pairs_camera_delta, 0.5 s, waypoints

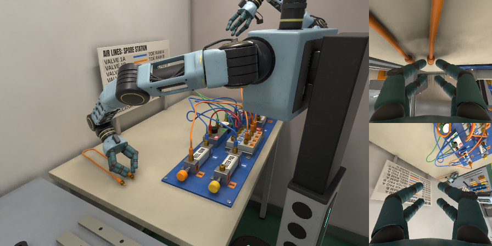R 221 -419 1027, -61 78 16, 26 38 -89, 26, tips 19 -21 131, 19 21 131, -19 21 131, -19 -21 131. L -192 161 787, 58 77 -26, 70 -30 65, 16, tips 19 17 131, 19 -15 130, -19 -16 130, -19 16 131. Base. Camera 495, -2 -92 -40

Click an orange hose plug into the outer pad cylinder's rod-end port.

R: position x=+0 y=+0 z=+0 rotation rx=-0.1 ry=+0.0 rz=+0.0 grip=+1 index index_x=+0 index_y=+0 index_z=+0 middle middle_x=+0 middle_y=-1 middle_z=+0 ring ring_x=+0 ring_y=+0 ring_z=+0 | L: position x=+1 y=+6 z=+3 rotation rx=+0.1 ry=+0.0 rz=+0.3 grip=+3 thumb thumb_x=+0 thumb_y=-1 thumb_z=+0 index index_x=+0 index_y=-1 index_z=+1 middle middle_x=+0 middle_y=+0 middle_z=+1 ring ring_x=+0 ring_y=+0 ring_z=+1
